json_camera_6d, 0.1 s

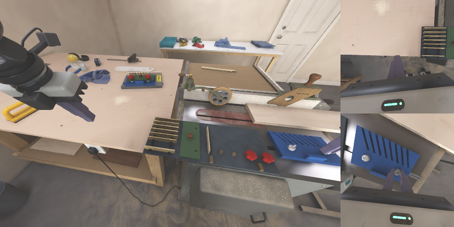R 626 143 448, 0 72 70, 99 -7 8, 20. L -260 11 366, 0 47 88, 100 -1 0, 0. Base. Head 0 44. Camera 1375, 0 -72 -69
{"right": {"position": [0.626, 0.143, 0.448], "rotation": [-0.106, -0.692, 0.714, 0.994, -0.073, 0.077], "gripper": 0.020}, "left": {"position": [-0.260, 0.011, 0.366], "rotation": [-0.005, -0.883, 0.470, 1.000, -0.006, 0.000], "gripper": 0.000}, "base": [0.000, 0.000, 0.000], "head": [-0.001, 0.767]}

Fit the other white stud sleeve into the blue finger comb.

{"right": {"position": [0.626, 0.151, 0.455], "rotation": [-0.106, -0.692, 0.714, 0.994, -0.073, 0.077], "gripper": 0.000}, "left": {"position": [-0.261, 0.011, 0.366], "rotation": [-0.005, -0.883, 0.470, 1.000, -0.006, 0.000], "gripper": 0.000}, "base": [0.000, 0.000, 0.000], "head": [0.001, 0.767]}
